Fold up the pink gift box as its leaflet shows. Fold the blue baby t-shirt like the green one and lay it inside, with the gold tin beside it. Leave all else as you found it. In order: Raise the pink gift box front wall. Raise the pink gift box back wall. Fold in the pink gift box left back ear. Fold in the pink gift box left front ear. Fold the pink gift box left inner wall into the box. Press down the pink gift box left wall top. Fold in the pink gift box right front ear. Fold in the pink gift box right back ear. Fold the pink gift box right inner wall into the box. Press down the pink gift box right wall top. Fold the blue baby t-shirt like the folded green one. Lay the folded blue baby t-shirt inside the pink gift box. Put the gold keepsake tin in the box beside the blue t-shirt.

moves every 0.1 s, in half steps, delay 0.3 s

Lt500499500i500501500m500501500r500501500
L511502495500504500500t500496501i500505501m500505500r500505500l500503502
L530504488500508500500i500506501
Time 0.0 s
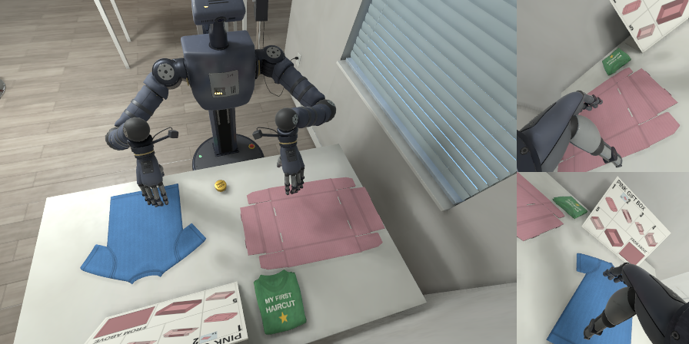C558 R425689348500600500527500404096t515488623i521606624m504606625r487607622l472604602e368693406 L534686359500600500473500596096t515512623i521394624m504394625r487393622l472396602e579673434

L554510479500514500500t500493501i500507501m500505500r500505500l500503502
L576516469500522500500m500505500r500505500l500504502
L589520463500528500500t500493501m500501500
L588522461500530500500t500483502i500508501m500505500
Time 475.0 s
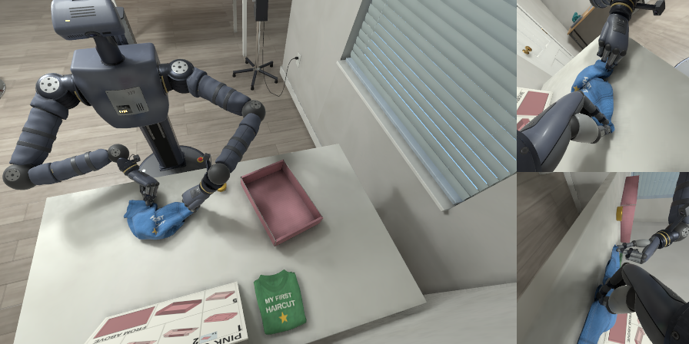C558 R402722349500564423600498498000t509545623i518549625m507545563r490543556l478542551e304687356 L449719346498600499593503536000t514461625i517448626m506455563r490457556l478458551e505669425

R495482498
R495482498
R497486499
R497490499
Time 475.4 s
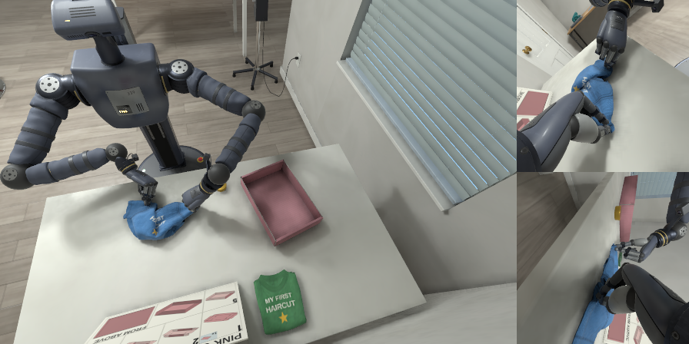C558 R402720348500564423600498498000t509545623i518548625m507545563r490543556l478542551e303686355 L449719346498600499593503536000t514461625i517448626m506455563r490457556l478458551e505669425

hold
Rt507515494i502484493
R500500500
Rt506504500i500496499
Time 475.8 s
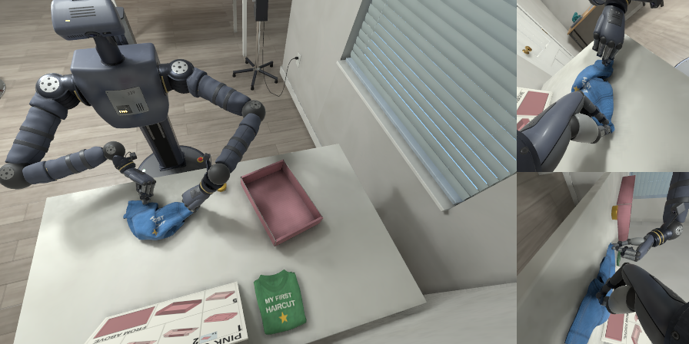C558 R401718348500564423600498498000t509545623i518548625m507545563r490543556l478542551e303684355 L449719346498600499593503536000t514461625i517448626m506455563r490457556l478458551e505669425

Rt505498501i499504501m500499504r500499503l501499503
Rm500499507r500498506l501498505
Rt504504498i500498499m500499507r500498506l501498505
Ri501496499m500500504r500500502l500500502
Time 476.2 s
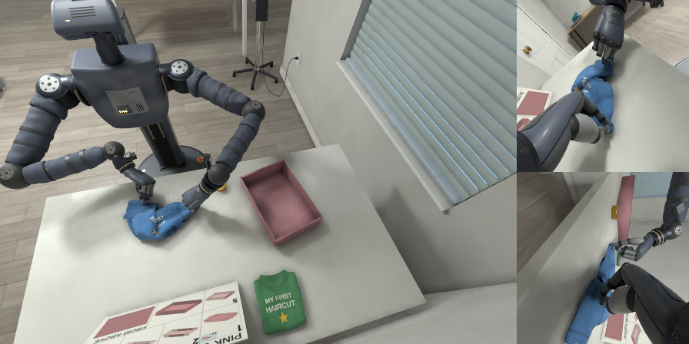C558 R401717348500564423600498498000t510543624i518549625m507545563r490543556l478542551e302684355 L449719346498600499593503536000t514461625i517448626m506455563r490457556l478458551e505669425

R500498500504500500500t503501499i500499500r500500502l500500502
R502498499511500499500t503492501i499508501m500500503r500500502
R501498497520500500500t503485501i499515501m500500504
R500496496528500498500t502486500i498518501r500500502l500500502
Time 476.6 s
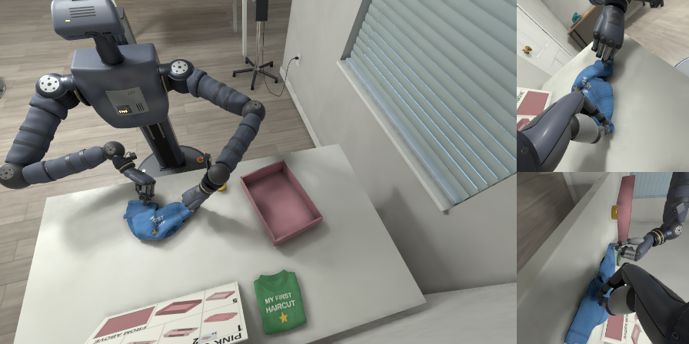C558 R401717348500564423600498498000t511542623i518551625m507543570r490541562l479540556e302684355 L449719346498600499593503536000t514461625i517448626m506455563r490457556l478458551e505669425

R502496495534500497500r500500502
R502496495535500499500t501496500i499504499r500500502
R502496495535500499500l500499501
R502496495534500497500
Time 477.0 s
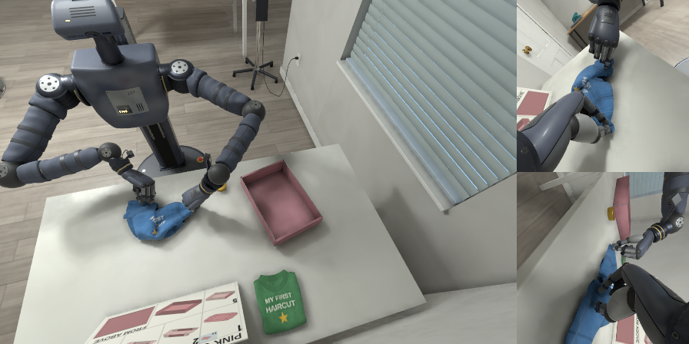C558 R401717348500576435600497498011t514529624i516566627m507544574r490541564l478540558e301682355 L449719346498600499593503536000t514461625i517448626m506455563r490457556l478458551e505669425

R502496495534500497500
R500496496533500500500t500501500i499500500l501500500e494480496
R500498496527500501500
R501498497520500500500
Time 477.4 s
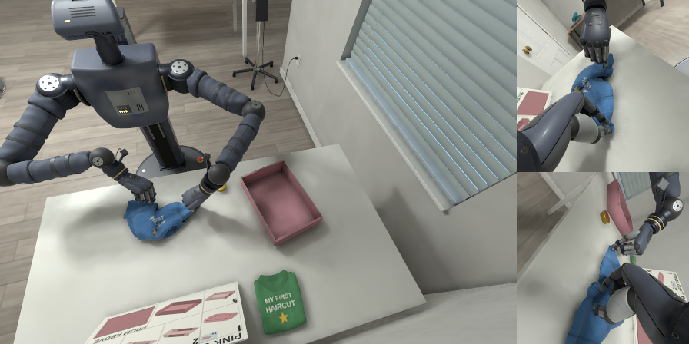C558 R402717348501589454600497497014t515526624i516567626m507544574r490541566l478539559e298678354 L449719346498600499593503536000t514461625i517448626m506455563r490457556l478458551e505669425

hold
R500500500504500498500
R500500500
hold
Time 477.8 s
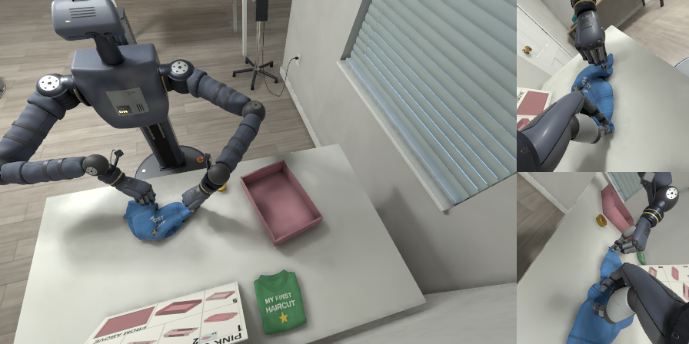C558 R402717347502596474600497496013t515527624i515567626m507544574r490541566l479539559e297675354 L449719346498600499593503536000t514461625i517448626m506455563r490457556l478458551e505669425

hold
R500502500
R498506501
R496510502
R495514503
R495516503
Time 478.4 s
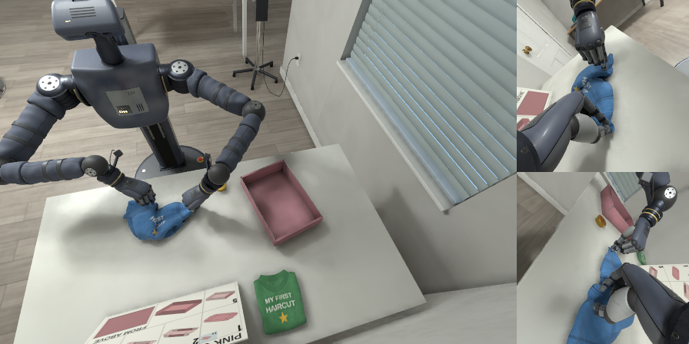C558 R402717347503597474600496496013t515527624i515567626m507544574r490541566l479539559e297675354 L449719346498600499593503536000t514461625i517448626m506455563r490457556l478458551e505669425

R494516501
R494512501i500499499
R496510502
hold
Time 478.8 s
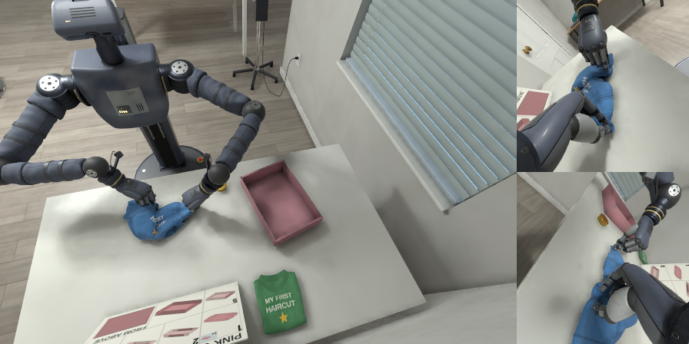C558 R401720348503597474600496496013t515527624i515567626m507544574r490541566l479539559e296677355 L449719346498600499593503536000t514461625i517448626m506455563r490457556l478458551e505669425

hold
Rt501500500
R500502500
hold
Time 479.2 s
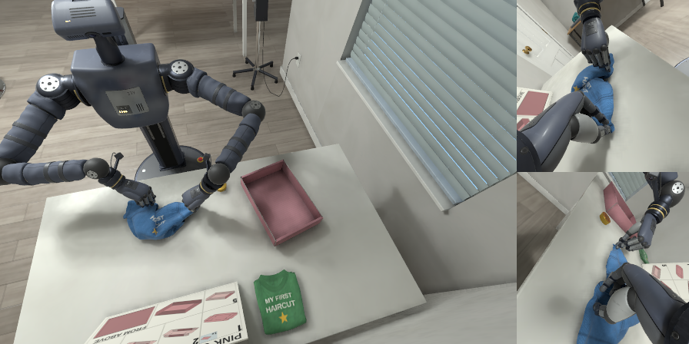C558 R400722348503597474600496496012t514527624i515566625m507544574r490541566l479539559e295678355 L449719346498600499593503536000t514461625i517448626m506455563r490457556l478458551e505669425

R500504500
hold
Rt502500501
R500504500
hold
R500506500
hold
Rt503500500
hold
Rt503503500i500499500
Rt501506500i500496500
hold
R500504500t501506500i500496500
Rt501506500i500496500
R499504498i501496500
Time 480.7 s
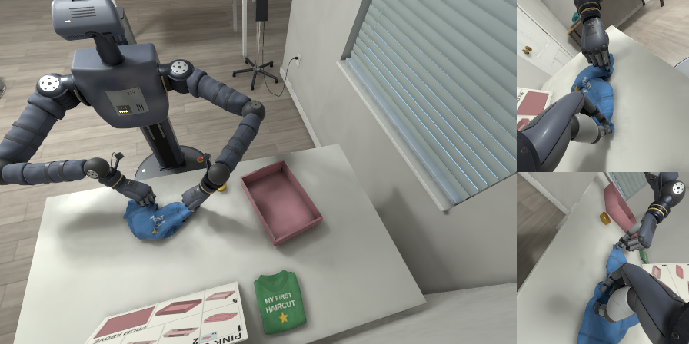C558 R400722348502596474600497496012t514528625i515565625m507544574r490541566l479539559e295678355 L449719346498600499593503536000t514461625i517448626m506455563r490457556l478458551e505669425

Rt502506500i501495500
Rt502506500i501495500
R500506500i500495500
Rt501506500i500495500
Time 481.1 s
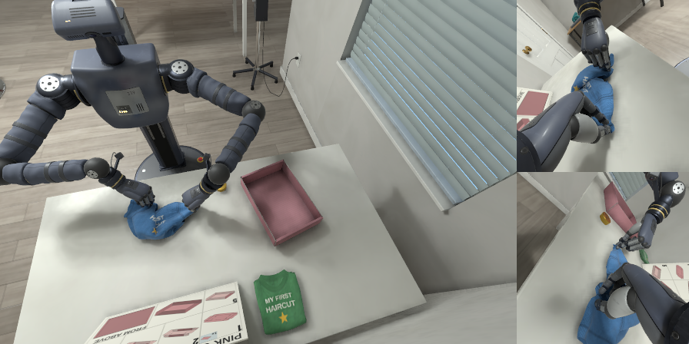C558 R400722348502597474600497496001t513535625i516560625m507544574r490541566l479539559e295678355 L449719346498600499593503536000t514461625i517448626m506455563r490457556l478458551e505669425

Rt501507500i500494500
Ri501493499
Rt502505499i501492498
R499504498t502511497i501491497
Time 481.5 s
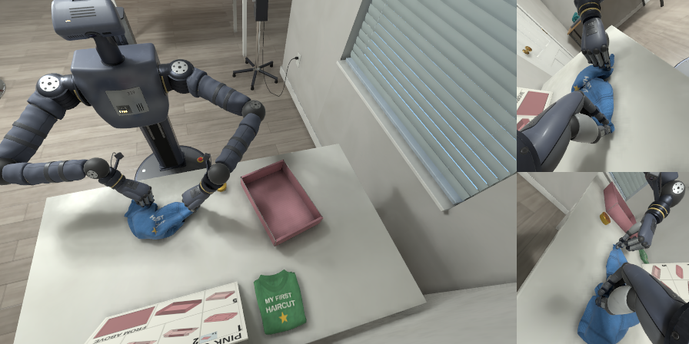C558 R400722348503597474600496496000t514539625i516557626m507544574r490541566l479539559e295678355 L449719346498600499593503536000t514461625i517448626m506455563r490457556l478458551e505669425

Rt503518494i502485495m500500498r500500498l500500498
R499506498t504525492i504479492m500500497r500500497
Rt504525491i504478491m500500497l501500497
Rm500500497r500500497
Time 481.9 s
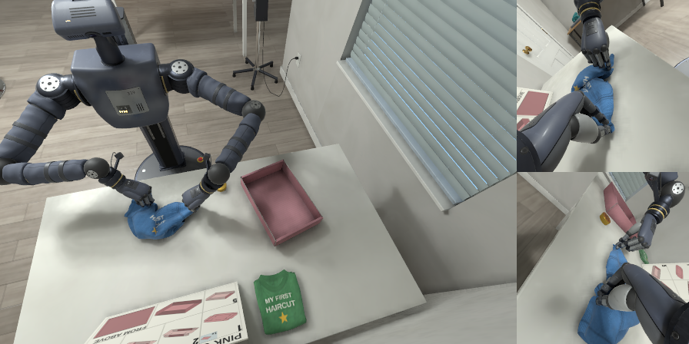C558 R400722348503597474600496496000t513540626i516555626m507544574r490541566l479539559e295678355 L449719346498600499593503536000t514461625i517448626m506455563r490457556l478458551e505669425

Rm500500497r500500497l501501498
Rm500500497l500500498
Rm500500497r500500497l500500498
Rm500500497l500500498
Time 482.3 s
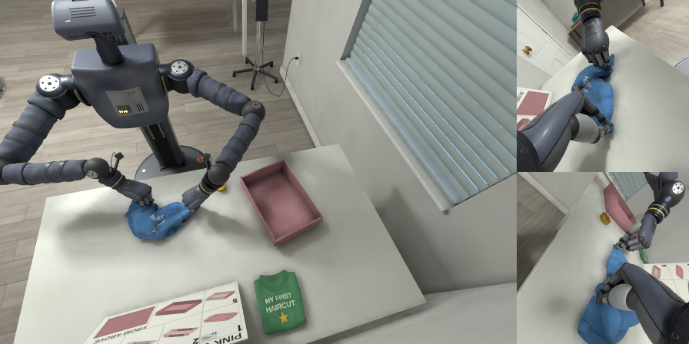C558 R400722348503597474600496496000t513542626i516554626m507544571r490541563l479539556e295678355 L449719346498600499593503536000t514461625i517448626m506455563r490457556l478458551e505669425

Rm500500497r500501497l500501498
Rm500500497l500501498
Rm500500497r499501498l500501498
Rr499501498
Rm500501498l500501499
R496496500r500501499 L500498500
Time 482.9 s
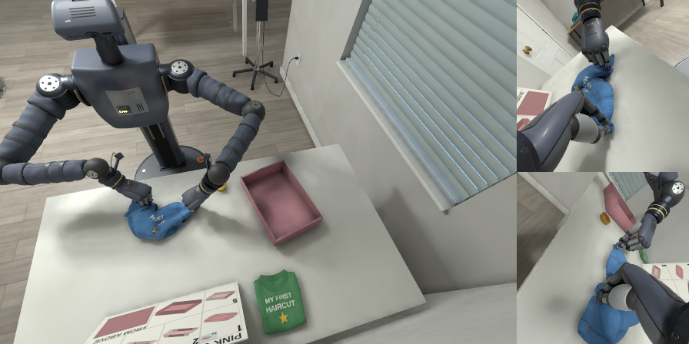C558 R400722348503597474600496496000t513542626i517555626m507545565r490541558l479541552e295678355 L449719346498600499593503536000t514461625i517448626m506455563r490457556l478458551e505669425

R493482499503498501500r500501499 L499496503
R488472497504496500500 L498494505
R485470496504494500500 L496492506
R483474497504494500500r500501500 L496494506
R483482497506496499500 L496496506
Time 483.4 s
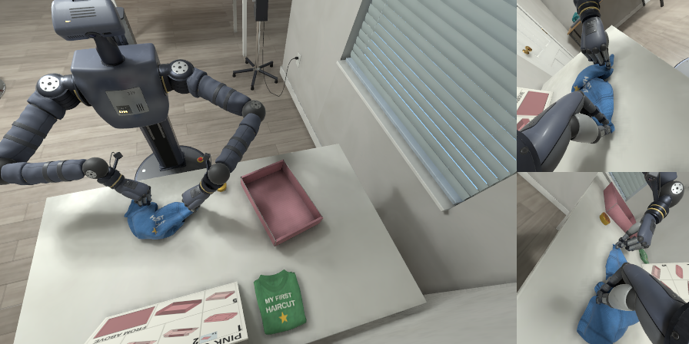C558 R400720348503597475600497497000t513542626i517555626m507546563r490542556l478542551e295677355 L449718346498600499593503536000t514461625i517448626m506455563r490457556l478458551e505669425

R478490495507494501500 L497496508500502500500
R474494492505492502500 L497496508500504500500
R470496492506490499500 L495498509500506500500
R465498492506488499500 L494498511500506500500
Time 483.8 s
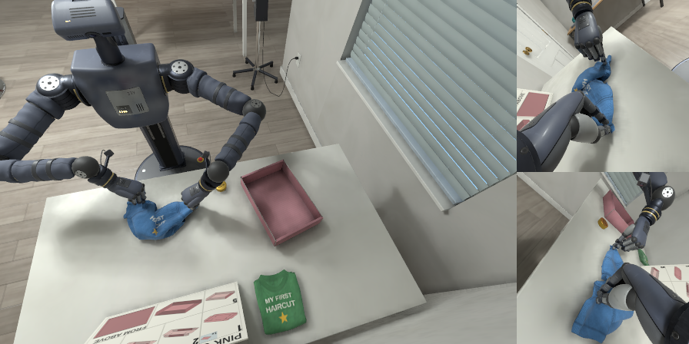C558 R396715348504598479600496501000t513542626i517555626m507546563r490543556l478542551e291674356 L449717348498600499593503536000t514461625i517448626m506455563r490457556l478458551e505669426

R460500490507488501500 L494498511500506500500
R459500488507490501500 L494498511500508500500
R457500489507490501500 L494500511500508500500
R457500489507488501500 L494500511500506500500e502494504
